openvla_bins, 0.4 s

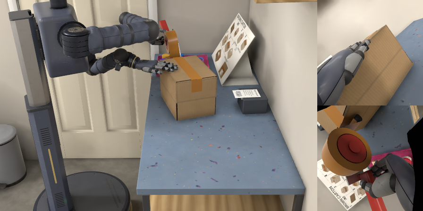R 41 -364 1964, 95 -18 24, 13 97 22, 12, tips 26 36 123, 18 68 127, 4 58 125, -12 58 121, -27 57 109. L 6 -108 1763, 56 80 24, -76 37 53, 29, tips 55 -104 74, 27 -143 97, 5 -153 102, -18 -145 98, -40 -123 86. Base. Camera 889, -4 -87 -49

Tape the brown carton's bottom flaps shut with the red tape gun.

131 122 110 152 124 134 1 128 128 128 128 128 128 128 128 128 129 127 128 128 128 128 128 128 128 128 128 128 71 128 128 128 128 128 128 128 128 129 128 127 127 128 127 127 128 128 128
